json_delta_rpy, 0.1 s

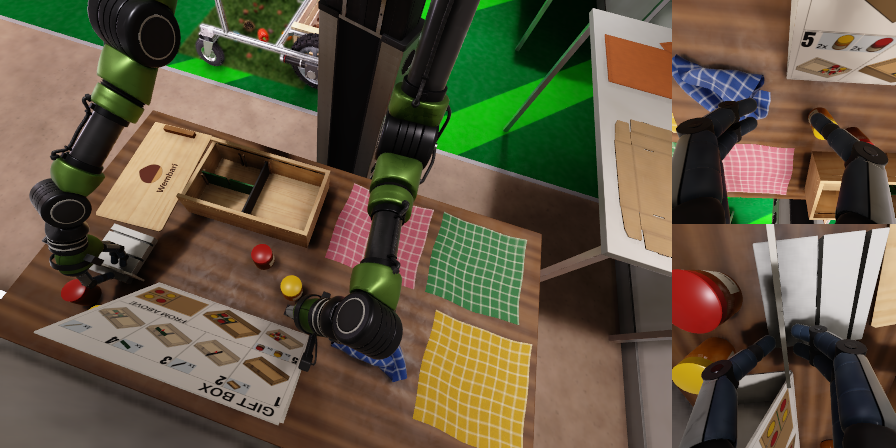R 701 -178 58, -3 -1 -100, -96 -28 3, 17, tips 0 -18 146, 12 16 146, -12 17 147. L 528 310 154, 0 0 -100, 26 -97 0, 59, tips 0 39 145, 12 -37 146, -12 -37 146. Base. Camera 590 344 813, -38 -18 -91, -57 82 7

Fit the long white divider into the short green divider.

{"right": {"grip": 0.06}}
